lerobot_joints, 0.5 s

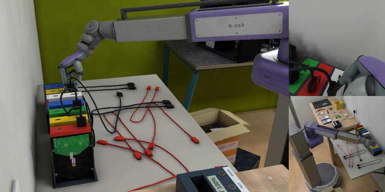R joints 58 80 249 46 -69 -44, 573 -545 109, 15 42 -89, 95 -30 2, 1, tips 16 34 121, 15 68 123, 7 32 69, -8 29 64, -17 31 56. Torso joints 705. Base. Camera 992 511 604, -52 -74 -43, -82 57 2
{"j1.pos": 57.8, "j2.pos": 80.2, "j3.pos": 248.9, "j4.pos": 45.7, "j5.pos": -69.3, "j6.pos": -44.2, "grip.pos": 1, "thumb_x.pos": 16.0, "thumb_y.pos": 33.8, "thumb_z.pos": 121.3, "index_x.pos": 15.0, "index_y.pos": 67.5, "index_z.pos": 122.9, "middle_x.pos": 7.2, "middle_y.pos": 32.3, "middle_z.pos": 69.2, "ring_x.pos": -7.7, "ring_y.pos": 28.8, "ring_z.pos": 63.6, "little_x.pos": -17.2, "little_y.pos": 30.6, "little_z.pos": 56.3, "t1.pos": 704.6, "forward.pos": 0.0, "left.pos": 0.0, "turn_left.pos": 0.0}

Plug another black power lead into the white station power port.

{"j1.pos": 56.1, "j2.pos": 82.8, "j3.pos": 156.7, "j4.pos": 20.6, "j5.pos": -52.7, "j6.pos": -42.6, "grip.pos": 0, "thumb_x.pos": 19.6, "thumb_y.pos": 54.4, "thumb_z.pos": 112.0, "index_x.pos": 16.9, "index_y.pos": 53.4, "index_z.pos": 119.9, "middle_x.pos": 7.1, "middle_y.pos": 32.3, "middle_z.pos": 69.9, "ring_x.pos": -8.3, "ring_y.pos": 29.1, "ring_z.pos": 62.6, "little_x.pos": -16.5, "little_y.pos": 30.7, "little_z.pos": 56.7, "t1.pos": 704.6, "forward.pos": -0.1, "left.pos": 0.1, "turn_left.pos": 0.0}
